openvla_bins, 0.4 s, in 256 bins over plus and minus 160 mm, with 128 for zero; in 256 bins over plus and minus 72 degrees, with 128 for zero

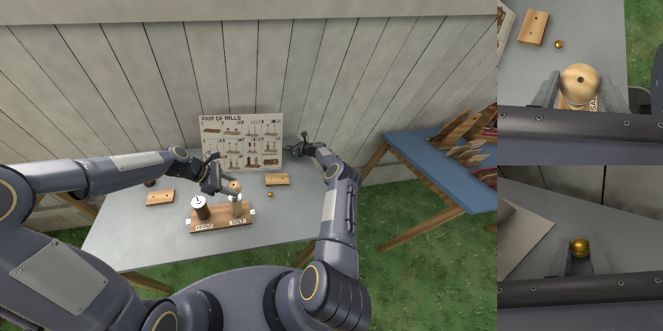R 238 -111 1029, -55 -15 82, 78 -46 43, 23. L -55 76 600, 70 40 59, 15 72 -67, 52. Base. Camera 697, 0 -68 -73

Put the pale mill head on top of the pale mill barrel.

128 128 128 128 128 128 0 128 144 145 128 128 128 98 128 128 128
